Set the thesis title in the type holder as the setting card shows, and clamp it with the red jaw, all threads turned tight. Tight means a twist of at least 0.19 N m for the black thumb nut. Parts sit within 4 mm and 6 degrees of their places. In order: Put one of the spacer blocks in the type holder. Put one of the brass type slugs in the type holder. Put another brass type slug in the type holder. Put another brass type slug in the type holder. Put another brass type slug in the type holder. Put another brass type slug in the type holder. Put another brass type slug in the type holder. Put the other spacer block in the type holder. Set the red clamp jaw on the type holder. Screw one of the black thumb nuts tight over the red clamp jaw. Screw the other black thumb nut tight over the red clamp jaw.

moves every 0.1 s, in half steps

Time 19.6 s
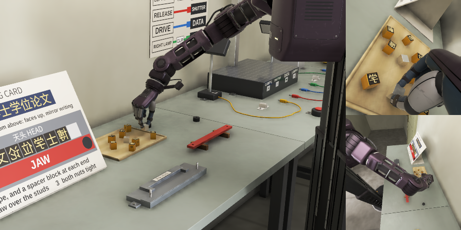C518 R480651682499600500430500428005t513527604i513553605m505537557r492533551l482533546e548569697

R520450453500472500500
R530458422500452500500m500500498r500500498l500501498
R537466397500436498500
R542476382500428498500e479498492
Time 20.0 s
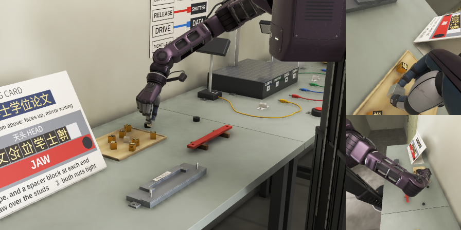C518 R486643665499600501460500408005t513527604i513553605m505537555r492533549l482534544e548564699

R545482376500426500500m500500498r500501499l500501499e471508484
R548488375498424500500e464520474
R547492379498424498500e458528465
R545494378500424498500e450534455
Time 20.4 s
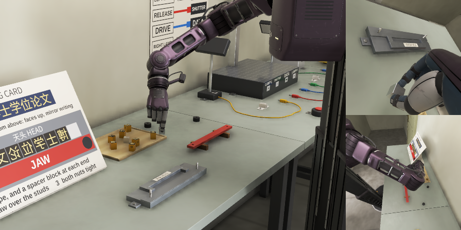C518 R496641640500600500512500401005t513527604i513553605m505537553r492534548l482535543e541567695

R545498376500424500500i501489496m500501499r500501499e444536446
R546504375500424500500
R545508376500424498500
R543512386500430498500
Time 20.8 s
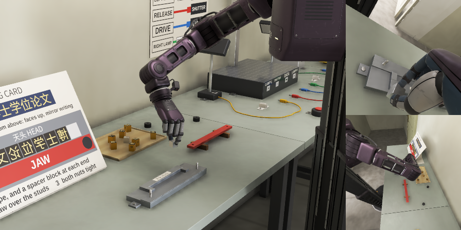C518 R504642615500600500561501421006t513527604i513553605m505538552r492535547l482535543e529575682

R537514406500442500500e443522419
R529518428500456500500r499501499e453510431
R518520451500470500500e470508447
R512520470500482500500
